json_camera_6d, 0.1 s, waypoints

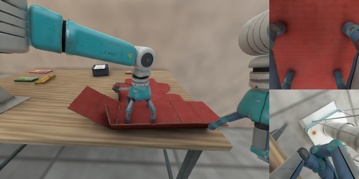R 236 123 173, 12 98 15, -94 16 -29, 0, tips 0 24 81, -9 0 97, 0 0 109, -98 0 107. L 21 90 412, 1 88 47, -73 -32 60, 114, tips 0 64 123, 64 0 123, 0 -64 123, -63 0 123. Base. Head -2 28. Camera 1067, 0 -88 -47
{"right": {"position": [0.236, 0.123, 0.173], "rotation": [0.313, 0.104, -0.944, -0.943, 0.158, -0.295], "gripper": 0.000, "thumb": [0.000, 0.024, 0.081], "index": [-0.009, 0.000, 0.097], "middle": [0.000, 0.000, 0.109], "ring": [-0.098, 0.000, 0.107]}, "left": {"position": [0.021, 0.090, 0.412], "rotation": [-0.680, 0.348, -0.646, -0.733, -0.316, 0.602], "gripper": 0.114, "thumb": [0.000, 0.064, 0.123], "index": [0.064, 0.000, 0.123], "middle": [0.000, -0.064, 0.123], "ring": [-0.063, 0.000, 0.123]}, "base": [0.000, 0.000, 0.000], "head": [-0.031, 0.490]}

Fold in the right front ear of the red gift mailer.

{"right": {"position": [0.256, 0.149, 0.187], "rotation": [0.319, 0.107, -0.942, -0.941, 0.158, -0.300], "gripper": 0.000, "thumb": [0.000, 0.024, 0.084], "index": [-0.016, 0.000, 0.085], "middle": [0.000, -0.009, 0.100], "ring": [-0.098, 0.000, 0.106]}, "left": {"position": [0.019, 0.102, 0.417], "rotation": [-0.680, 0.348, -0.645, -0.733, -0.318, 0.601], "gripper": 0.112, "thumb": [0.000, 0.062, 0.123], "index": [0.062, 0.000, 0.124], "middle": [0.000, -0.064, 0.123], "ring": [-0.064, 0.000, 0.124]}, "base": [0.001, 0.000, -0.001], "head": [-0.026, 0.491]}
